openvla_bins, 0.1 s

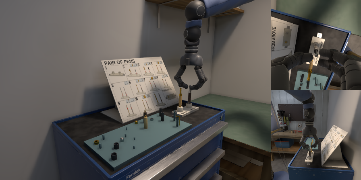R 271 -7 856, 2 97 23, 79 12 -60, 13, tips 0 -19 158, 15 17 160, -15 17 160. Base. Camera 312, -2 -97 -23

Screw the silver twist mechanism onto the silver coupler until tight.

129 128 128 127 93 119 22 128 128 128 128 128 128 128 128 128 128 128 128
